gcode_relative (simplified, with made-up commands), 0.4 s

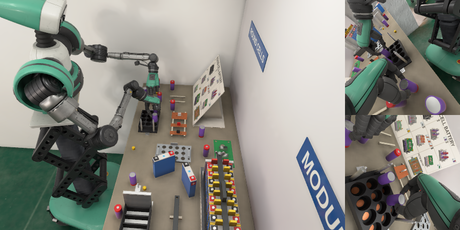R 448 22 876, 8 -26 -96, 97 26 1, 14, tips 16 26 124, 16 65 125, 7 45 63, -10 43 56, -22 41 51. L 449 223 864, 0 0 -100, 26 97 0, 15, tips 15 -24 125, 15 -64 126, 7 -43 73, -10 -40 65, -21 -39 59. Base. Camera 322 -1040 1785, 16 74 -65, 98 -20 1

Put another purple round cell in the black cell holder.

T1 G91 G1 X0.6 Y-0.1 Z-2.3 A0.0 B0.0 C0.0 S0.0
T2 G91 G1 X0.0 Y0.0 Z0.0 A0.0 B0.0 C0.0 S0.0
T2 M100 (thumb) 1.0 -7.7 -2.3
T2 M100 (index) 0.0 5.4 -2.1
T2 M100 (middle) 0.1 -0.1 -2.4
T2 M100 (ring) 0.0 -0.1 -2.7
T2 M100 (little) 0.2 -0.2 -1.4
